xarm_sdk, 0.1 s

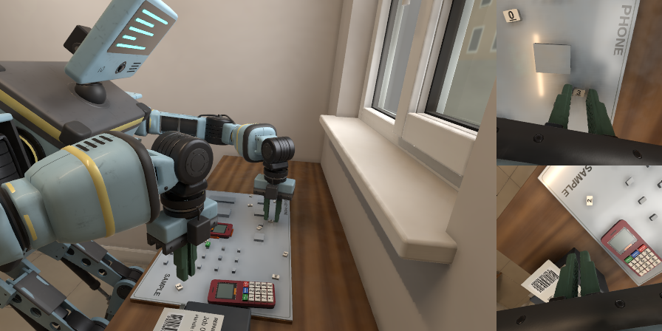R 477 -289 114, 0 0 -100, 52 86 0, 6. L 624 70 31, -1 0 -100, 98 -19 -1, 21. Base. Camera 613 -682 460, -8 94 -34, 99 10 4
right.set_servo_cartesian([477.5, -288.7, 114.1, -179.9, -0.1, 148.9])
right.set_gripper_position(43)
left.set_servo_cartesian([623.5, 70.3, 31.1, -179.6, 0.1, 78.8])
left.set_gripper_position(161)
base.move(0.0, 0.0, 0.0)

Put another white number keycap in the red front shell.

right.set_servo_cartesian([477.5, -288.6, 114.2, -179.9, -0.1, 148.9])
right.set_gripper_position(60)
left.set_servo_cartesian([623.5, 70.5, 26.6, -179.6, 0.1, 78.8])
base.move(0.0, -0.2, 0.0)
